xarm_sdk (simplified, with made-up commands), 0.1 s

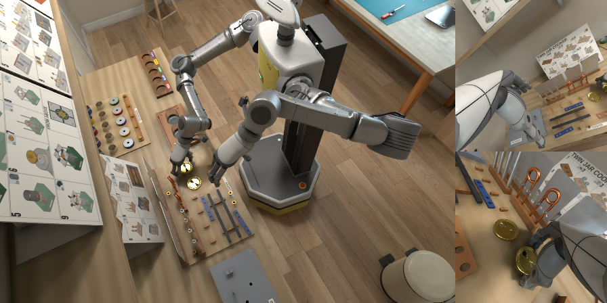R 583 150 874, 0 0 -100, 80 60 0, 73, tips 11 6 134, 26 96 136, 7 96 135, -11 43 71. L 423 441 1286, 0 0 -100, -96 -26 0, 104, tips 9 10 133, 25 -112 135, 6 -113 135, -11 -113 131. Base. Camera 495 854 2061, -9 -51 -85, -95 30 -8
right.set_servo_cartesian([583.3, 150.0, 874.0, -180.0, 0.3, 127.1])
right.set_gripper_position(598)
right.move_thumb(11.4, 6.4, 133.7)
right.move_index(25.6, 95.5, 135.5)
right.move_middle(6.8, 95.5, 135.2)
right.move_ring(-10.8, 43.4, 71.5)
left.set_servo_cartesian([423.4, 441.0, 1286.3, -179.8, 0.1, -74.7])
left.set_gripper_position(850)
left.move_thumb(8.8, 10.0, 133.1)
left.move_index(24.9, -112.4, 134.9)
left.move_middle(6.5, -112.6, 135.3)
left.move_ring(-11.3, -113.3, 131.3)
base.move(0.0, 0.0, 0.0)

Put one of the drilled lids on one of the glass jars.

right.set_servo_cartesian([582.7, 149.4, 873.5, -180.0, 0.2, 127.1])
right.set_gripper_position(574)
right.move_thumb(11.4, 9.4, 133.7)
right.move_index(25.6, 94.9, 135.5)
right.move_middle(6.8, 93.9, 135.2)
right.move_ring(-11.0, 43.4, 71.6)
